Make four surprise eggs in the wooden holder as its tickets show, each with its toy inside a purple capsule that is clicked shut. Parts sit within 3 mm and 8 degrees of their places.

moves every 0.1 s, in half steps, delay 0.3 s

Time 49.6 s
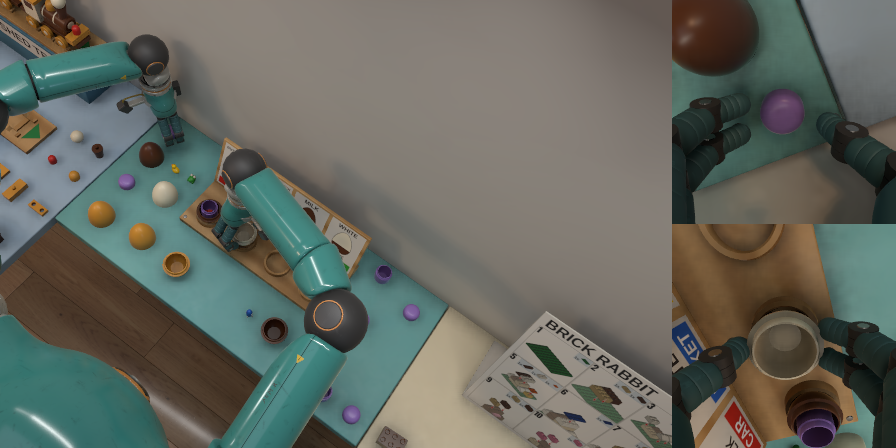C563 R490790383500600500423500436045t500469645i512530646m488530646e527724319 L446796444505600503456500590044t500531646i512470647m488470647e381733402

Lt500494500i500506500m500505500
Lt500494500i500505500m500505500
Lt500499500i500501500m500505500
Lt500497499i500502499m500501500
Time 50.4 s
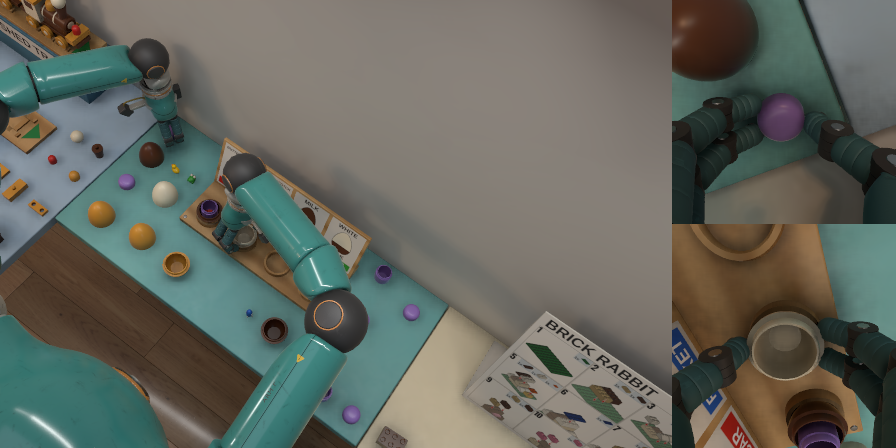C563 R490792383500600500423500437045t500469645i512530646m488530646e528725319 L446797444505600503456500590027t500521646i512477647m488478647e381733402

R500500500t500498500i500502500m500502500 L510464486m500507498
R500498500t500497500i500504500m500503500 L517454472
R500488500t500496500i500505500m500504500 L526454454500502500500t500491497
R502474495t500489500i500511500m500511500 L532462441500504500500
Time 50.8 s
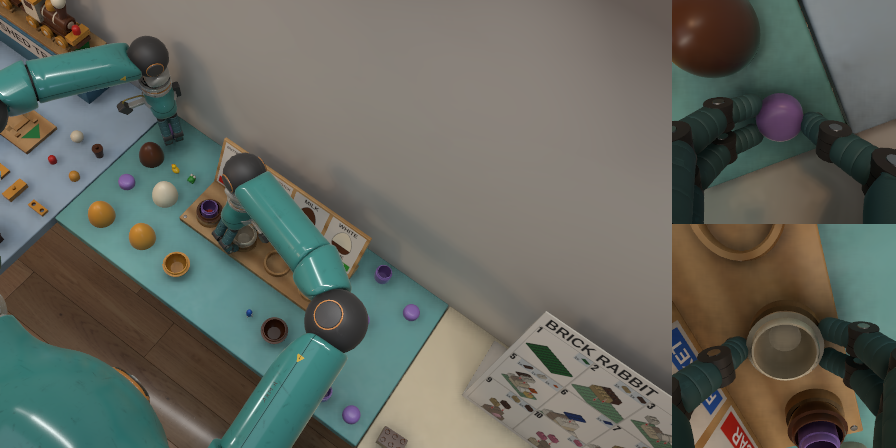C563 R490792383500600500423500437048t500467645i512531646m488532646e528725319 L447793443505600503456500590025t500520645i512478647m488478646e381732402

R510464475500504500500i500510500 L536470436500504500500
R519460453500510500500 L538474435500504500500
R528468430500520500500e549464442 L537478433498506501500
R533480415500526500500e555466431 L537478433
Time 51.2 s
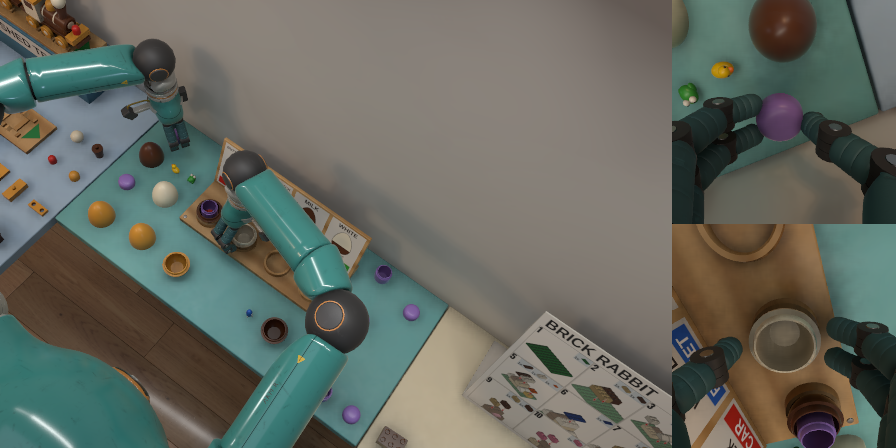C563 R491787381500600500422500437065t500458646i512540647m488540647e529723317 L453785431505600503458499591025t500520646i512478647m488478646e381727401

R535490410498530501500m500501500e555474429 L537480433497504499500
R533496411498530501500e549482431 L539482432499504498500
R533500411498530501500e547486425 L536486431500504500500
R535504410498530501500e544490422 L536490431500504500500e530482495
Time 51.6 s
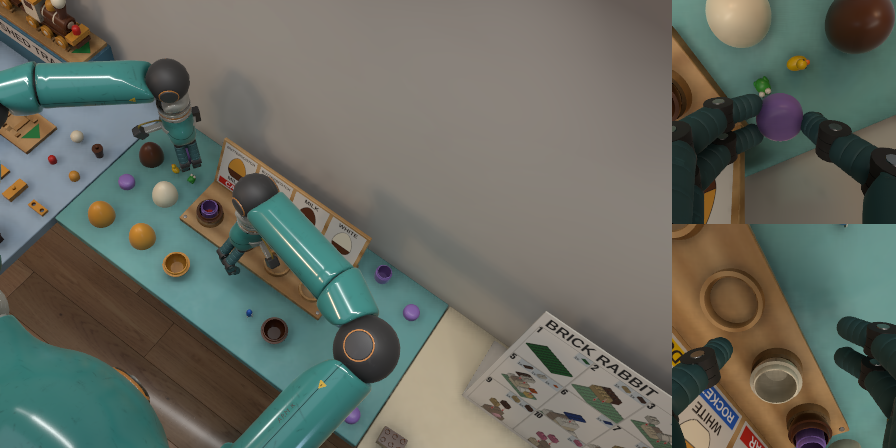C563 R496783366500600501414501449071t500456645i512543646m488543646e537717307 L460780419505600503461500592025t500520646i512478647m488478646e384725400

R534510413498530501500 L537494433498504501500
R529514421500526500500 L535500438498504501500
R522516443498516501500 L526506454
R513514465498510501500 L516508473499502498500
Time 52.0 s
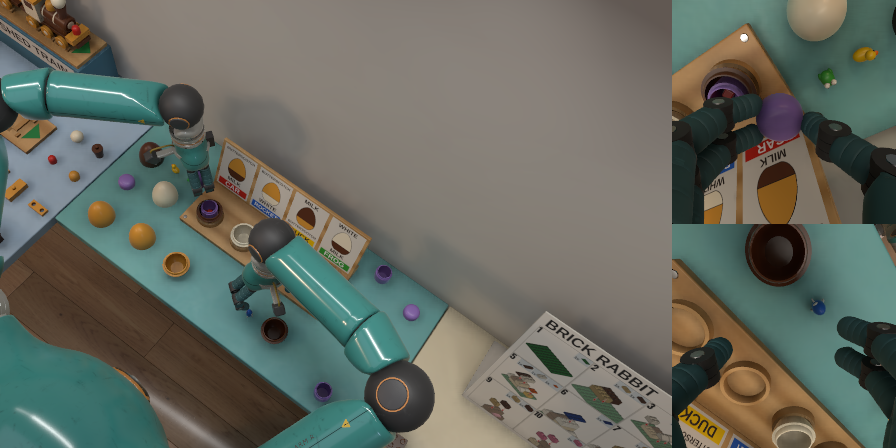C563 R503783347500600500405500470071t500456645i512543646m488543646e548714290 L467778404505600503464499593025t500520646i512478647m488478646e389722399

R507508485 L506506487
hold
R500500500
hold
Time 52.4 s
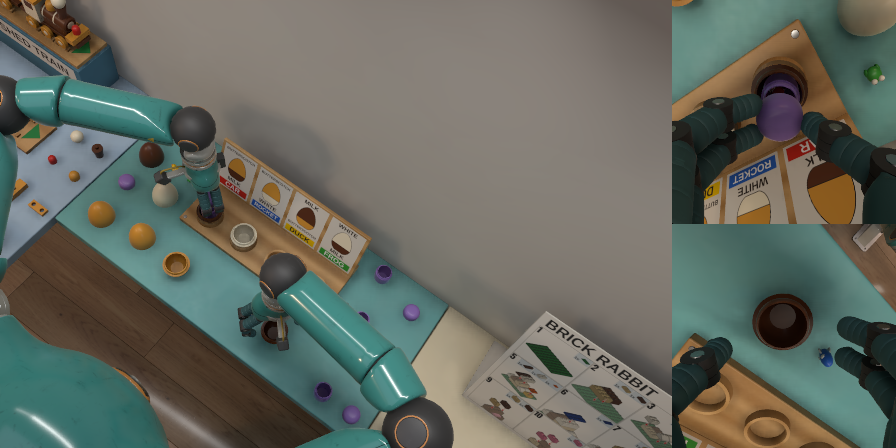C563 R507786336500600500402500482071t500456645i512543646m488543646e553715279 L472779395506600502466500594025t500520646i512478647m488478646e394721399

R500506500t500504500i500496500m500496500 L499502503
R503526501t500505500i500495500m500495500 L499514503
R503546501t500505500i500495500m500495500 L499526503
R503544501t500505500i500495500m500495500e502512510 L499528503
R500528500t500505500i500495500m500495500 L501520502
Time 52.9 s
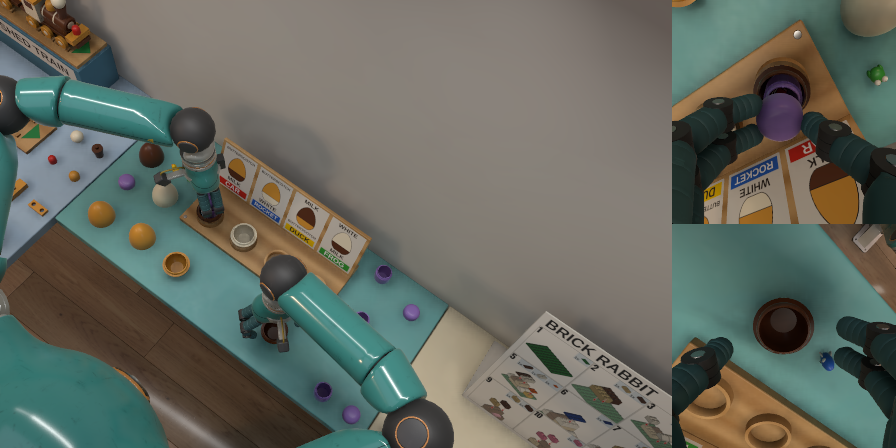C563 R508787336500600500402500481068t500457645i512542646m488542646e554715278 L472779395506600502466500594025t500520646i512478647m488478646e394721399

R500512500t500505500i500495500m500495500 L500512500
Rt500505500i500495500m500495500 L499508498
Rt500505500i500495500m500495500
R500500500t500505500i500495500m500495500
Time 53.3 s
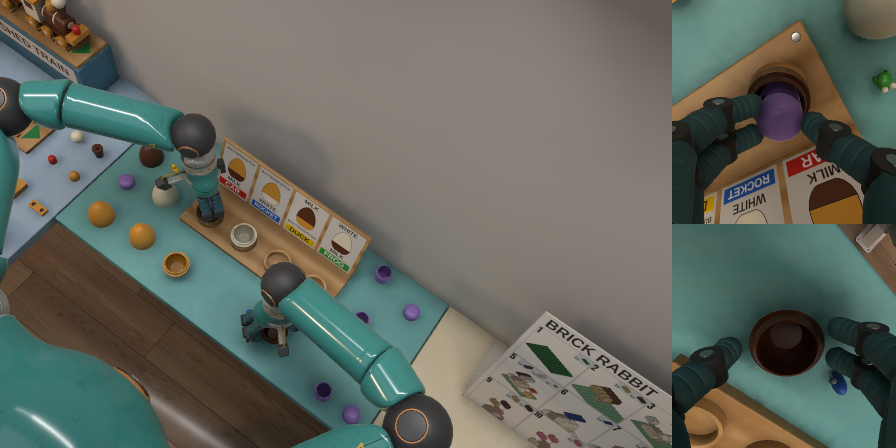C563 R508795336500600500402500481055t500464645i512535646m488535646e554718280 L472785396506600502465500594025t500520646i512478647m488478646e394724399

Rt500505500i500495500m500495500
Rt500501500i500499500m500499500
Rt500505499i500497500m500497500
Rt500508498i500495499m500495499
Rt500510498i500494499m500494499 L500502500t500489496i500510497m500509497
Rt500510498i500492499m500492499 L500510500t500482493i500516495m500514495
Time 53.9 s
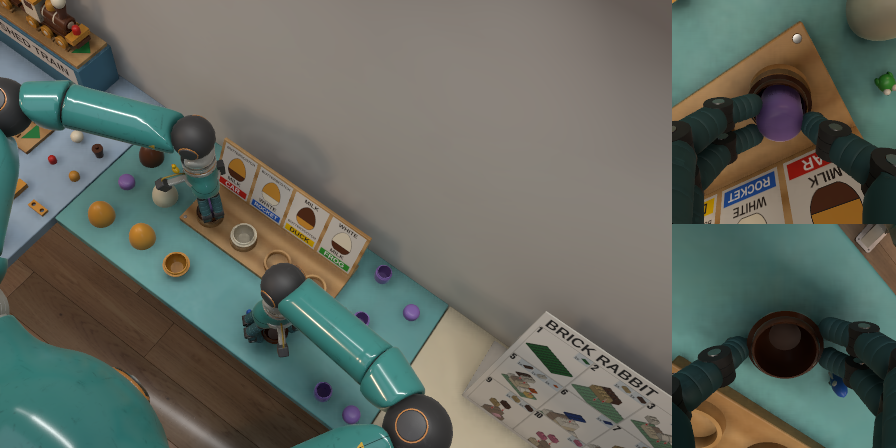C563 R508795336500600500402500481047t500468646i512531647m488531647e554718280 L472785395506600502465500594025t500520646i512478647m488478646e394724400

Ri500492498m500492498 L500518500t500477490i500520493m500518493
L500522500
L500526500
hold
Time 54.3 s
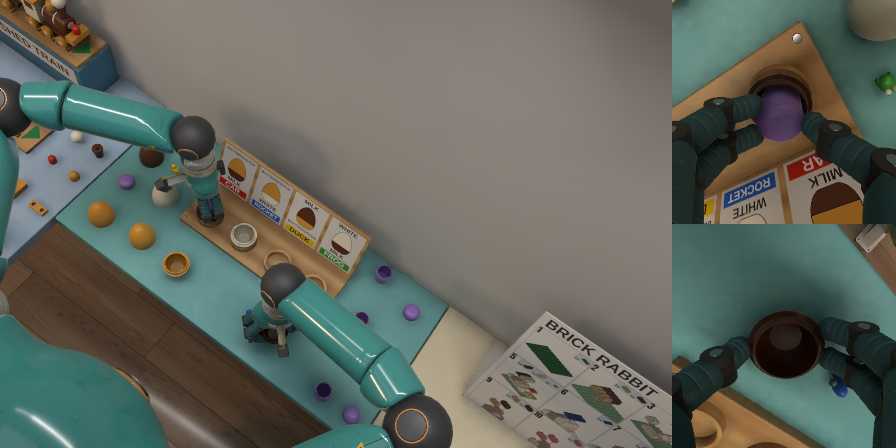C563 R508795336500600500402500481045t500469645i512531647m488531647e554718280 L472785395506600502466500594024t500519645i512479646m488479646e394724400

L498520501
L498510501
L498500501
L498500501
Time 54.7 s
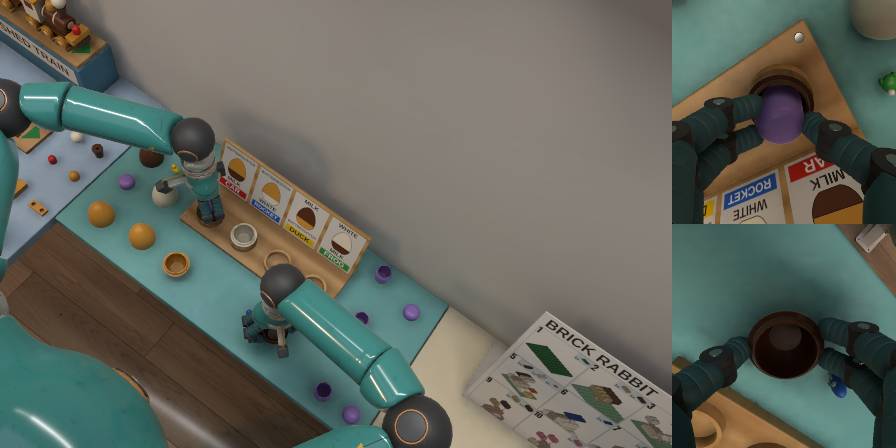C563 R508795336500600500402500481045t500469645i512530646m488531646e554718280 L472786395507600502465500594023t500519645i512479646m488479646e394724400

hold
hold
R500492500 L500502500t500488495i500510497m500509497
R501482502 Lt500499500i500501500m500501500
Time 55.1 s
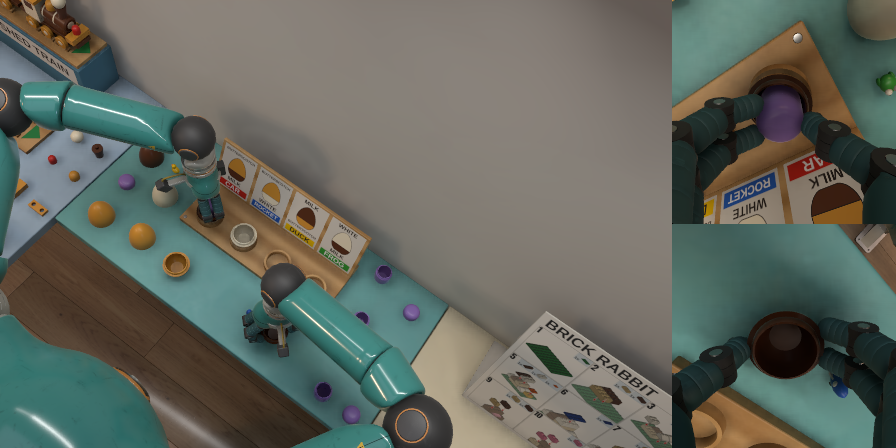C563 R508795336500600500402500481045t500469645i512530646m488531646e554718280 L472785395506600502466500594023t500519645i512479646m488479646e394724400

R505468507 L500500500t500501500i500499500m500499500
R509460514 L500496500t500502500i500497500m500497500
R520460527 L500486500t500503500i500496500m500496500
R528466536 L499474496t500509500i500492500m500492500
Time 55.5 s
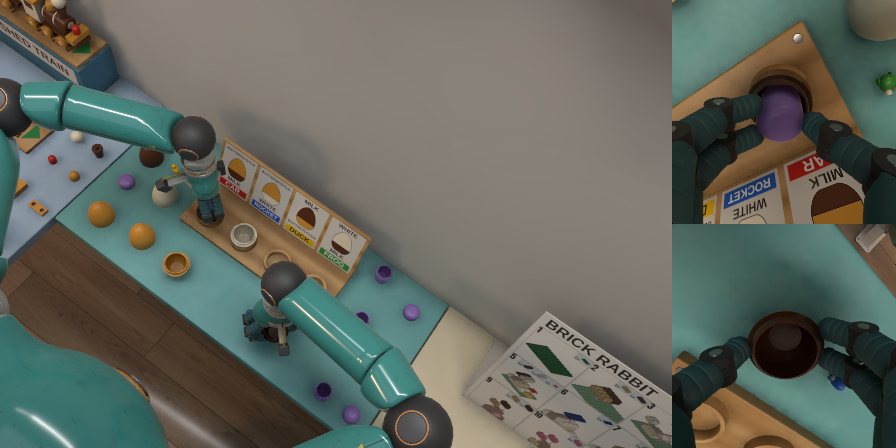C563 R508791337500600500402500481045t500469645i512530646m488531646e554717279 L472785395506600502465500594026t500521646i512477647m488478646e394724400

R533476543 L488468473501500502500t500517500i500485500m500484501e493476492
R534482547 L475470445500500504500t500520500i500482500m500481501e486472490
R537488548 L467486423498500505500i500487500m500487501e486478492
R537494548 L461508412498500505500m500493500
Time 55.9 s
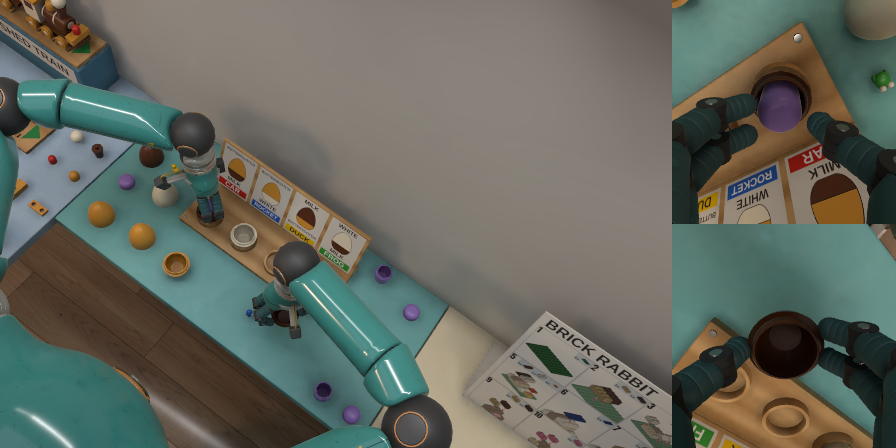C563 R514784344499600500402499481045t500469645i512530646m488531646e553716281 L471781393505600502466500594043t500530646i512469647m488470646e393721399

R537500548 L460522410498500505500
R533506543e490504525 L466530419498500505500
R524510530501498497500 L476528441497500503500
R513512519 L485522465
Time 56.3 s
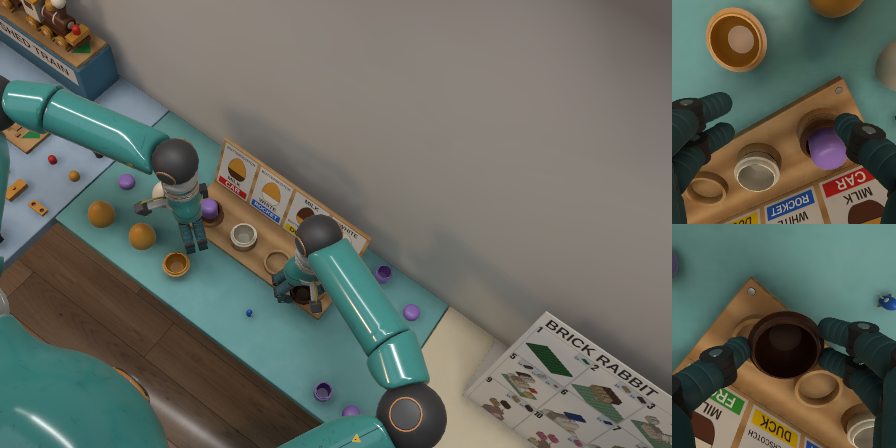C563 R522782354499600499402499481045t500469645i512530646m488531646e552718286 L463781375502600501466499594070t500544646i512457647m488457647e391718398

L492512484
hold
L500502500
R500500500
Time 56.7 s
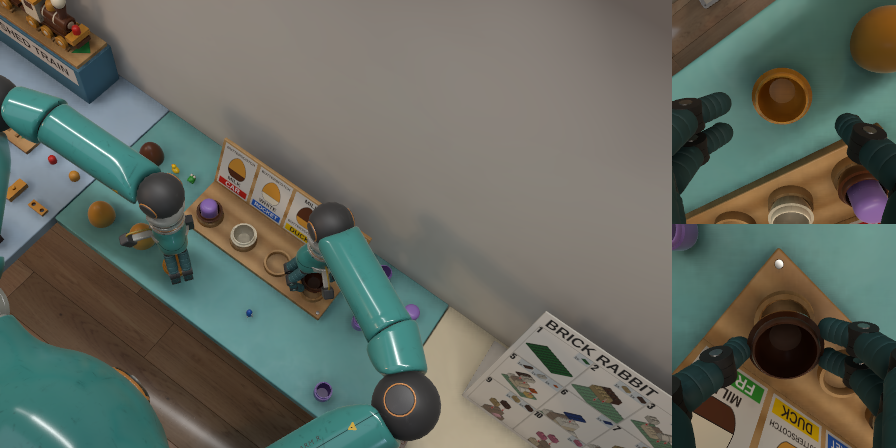C563 R525784359500600500402500481045t500469645i512530646m488531646e551718289 L459786366500600500466500594071t500544646i512457647m488456647e391719398

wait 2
R500518500 L498524501t500495500i500505500m500504500
R499534498 L498546501
R499538498 L499546503m500505500
R502528499 L501530502t500495500i500505500m500505500
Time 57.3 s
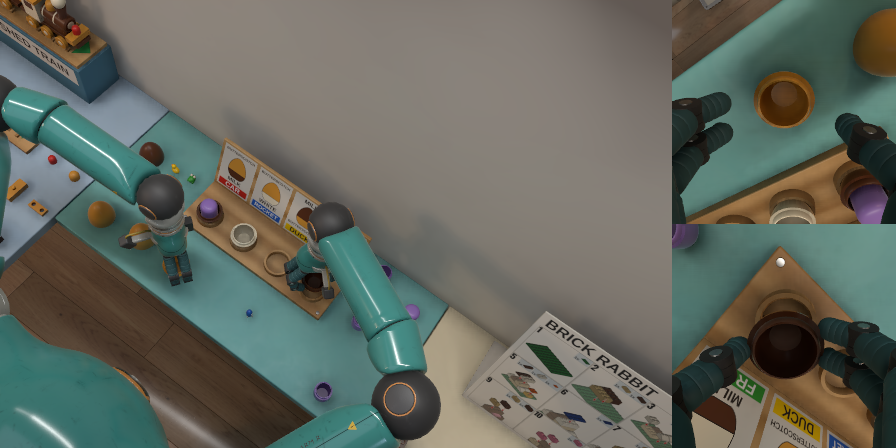C563 R525784359500600500402500481045t500469645i512530646m488531646e551719289 L459786366500600500466500594071t500544646i512457647m488456647e392720398

R500518500 L500514500t500495500i500505500m500505500
R500510500 Lt500495500i500505500m500505500
Lt500495500i500505500m500505500
R500504500 Lt500495500i500505500m500505500
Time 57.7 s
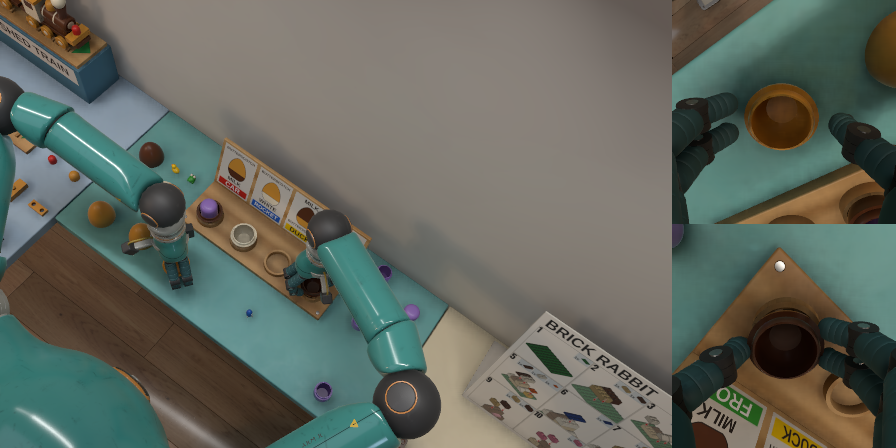C563 R526791359500600500402500481045t500469645i512530646m488531646e552722290 L459795367500600500466500594059t500538646i512463647m488462647e393723399

Lt500495500i500506500m500505500
Lt500494500i500506500m500506500
Lt500498499i500501499m500501499
Lt500495499i500503499m500503499
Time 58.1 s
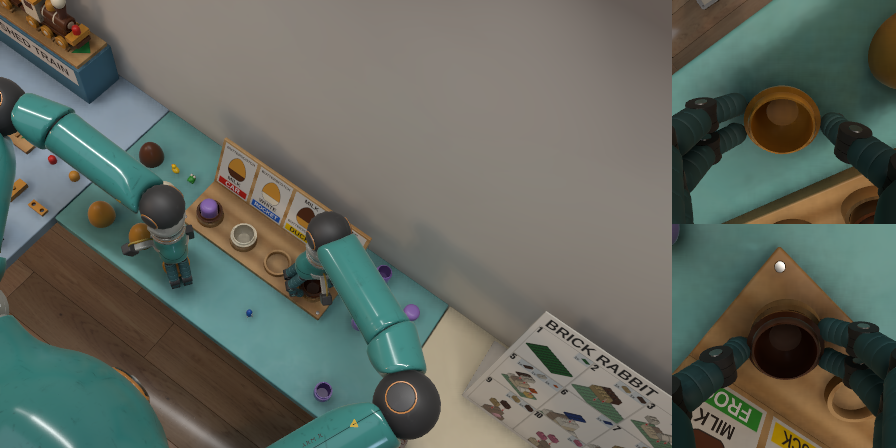C563 R526792359500600500402500481044t500469645i512530646m488530646e552722290 L458795367500600500466500594048t500533646i512468647m488467647e393723399

Rt500507498i500495499m500495499 Lt500492498i500506499m500505499
Rt500502500i500498500m500498500 L500492500t500490498i500508499m500507499
R500502500t500499500i500501500m500501500 L503482501e500484494
Rt500498500i500502500m500502500 L513468501t500490498m500508499
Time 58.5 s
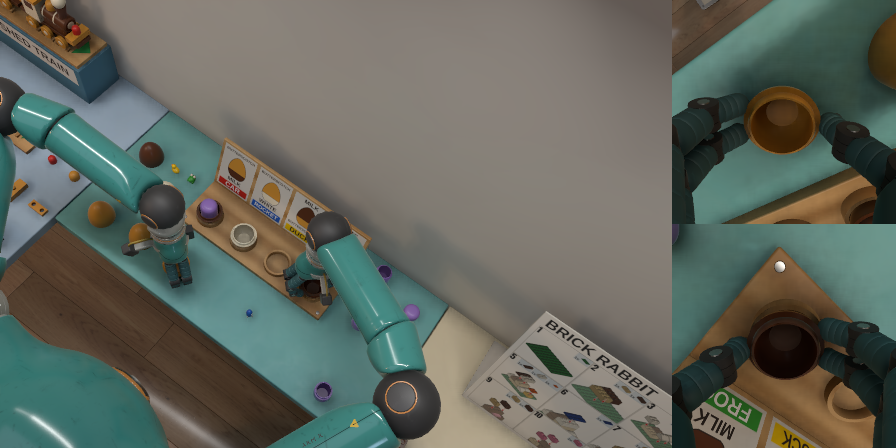C563 R525792359500600500402500481045t500469645i512530646m488530646e552722290 L458795367500600500466500594046t500531646i512469647m488469647e393723399

R500496500t500497500i500504500m500504500 L529458502
R500486500t500496500i500504500m500505500 L546462504
R500474496t500494500i500506500m500506500 L557472505
R505464473 L566480506
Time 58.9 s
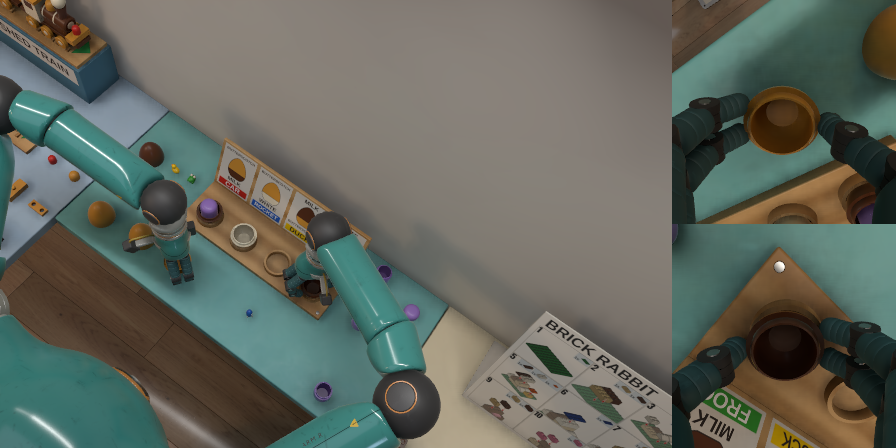C563 R525792359500600500402500481049t500466646i512532646m488532646e552722290 L461789367500600500466500594045t500531646i512469647m488469647e394720398

R507456449e513474448 L568484505
R511462426e518474427 L568488505
R511474413 L568490505
R512488404 L569494507
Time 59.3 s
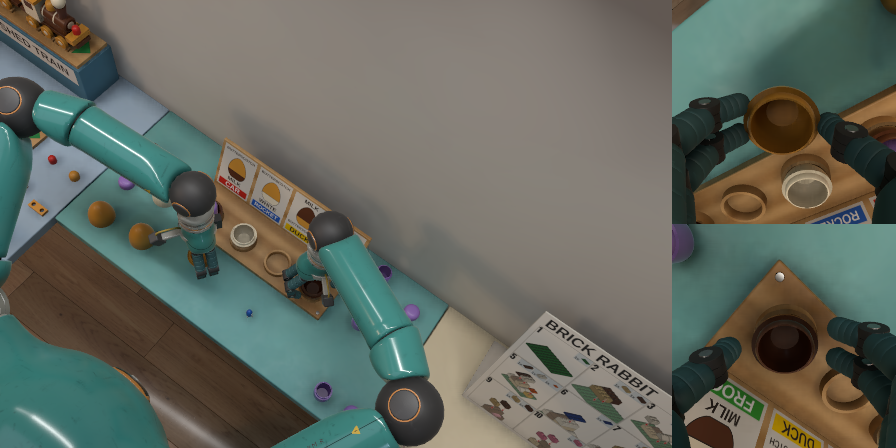C563 R526786355500600500402500481059t500461646i512537646m488537646e552720287 L473784368500600500466500594045t500531646i512469647m488469647e403719397

R513490403 L570494506
R513494403 L569498507
R512498404 L568500505
R511504409 L566504506
